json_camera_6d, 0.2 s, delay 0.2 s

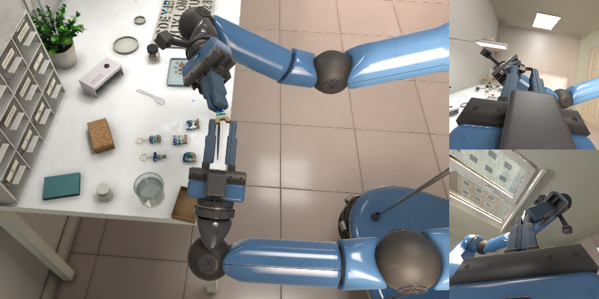R -13 -81 677, 21 79 -58, -68 54 50, 3. L -3 -38 664, 10 -99 2, 100 10 -1, 24. Camera 798, 1 -57 -82
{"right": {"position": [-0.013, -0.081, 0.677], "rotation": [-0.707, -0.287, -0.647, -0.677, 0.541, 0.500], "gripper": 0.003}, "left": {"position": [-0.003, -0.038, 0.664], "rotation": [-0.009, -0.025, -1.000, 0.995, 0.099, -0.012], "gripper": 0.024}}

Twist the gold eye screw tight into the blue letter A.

{"right": {"position": [-0.012, -0.080, 0.678], "rotation": [-0.707, -0.286, -0.646, -0.676, 0.541, 0.500], "gripper": 0.030}, "left": {"position": [-0.003, -0.038, 0.664], "rotation": [-0.009, -0.022, -1.000, 0.995, 0.100, -0.011], "gripper": 0.000}}
